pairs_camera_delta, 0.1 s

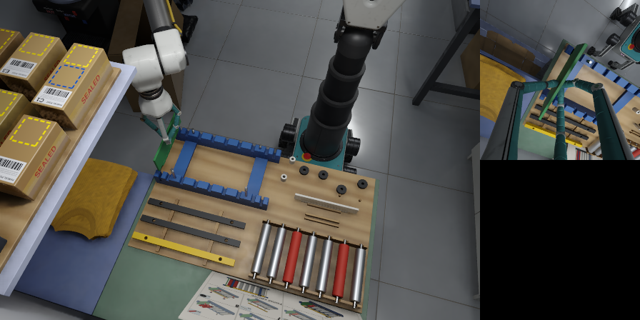R -213 -68 1028, 2 49 87, 96 23 -15, 0, tips 0 -9 197, 4 4 197, -3 4 197. Base. Camera 1765, -2 -49 -87

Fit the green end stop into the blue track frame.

position x=+0 y=+6 z=-1 grip=+31 thumb thumb_x=+0 thumb_y=+23 thumb_z=-10 index index_x=-26 index_y=-17 index_z=-15 middle middle_x=+26 middle_y=-18 middle_z=-15 | base forward=+0 left=+0 turn_left=+0.0
